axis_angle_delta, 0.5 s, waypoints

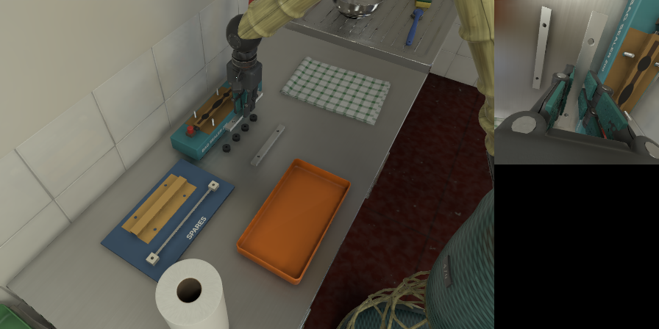R 709 -392 119, 1 0 -100, 95 -31 1, 18. Base. Camera 520 365 832, 15 -60 -78, -97 -23 -1

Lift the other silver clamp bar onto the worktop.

position: -3.8 1.4 -6.5; rotation: 0.16 0.99 0.04 0.7; gripper: 1.2
base: 0.0 0.0 0.0
